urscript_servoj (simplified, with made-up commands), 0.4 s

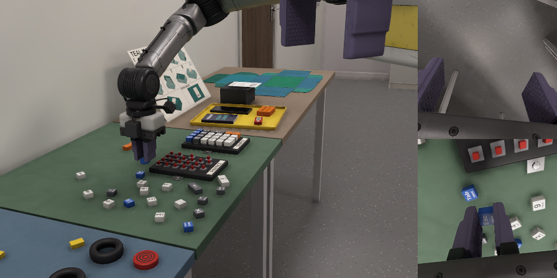R joints 76 65 -109 99 78 -60 -4, 458 -408 828, 0 0 -100, -68 74 0, 17. L joints 102 51 -85 125 105 -97 76, 402 200 1154, 0 0 -100, 0 -100 0, 94. Torso joints 361. Camera 677 563 1207, -35 -88 -33, -92 38 -4
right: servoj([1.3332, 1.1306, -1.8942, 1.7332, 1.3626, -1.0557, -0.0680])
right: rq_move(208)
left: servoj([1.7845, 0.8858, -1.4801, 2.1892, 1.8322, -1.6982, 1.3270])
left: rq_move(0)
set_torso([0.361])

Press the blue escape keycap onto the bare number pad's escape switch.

right: servoj([1.3036, 1.2593, -1.9059, 1.7982, 1.3285, -1.0250, -0.1524])
right: rq_move(227)
left: servoj([1.7860, 0.8850, -1.4795, 2.1881, 1.8330, -1.6997, 1.3268])
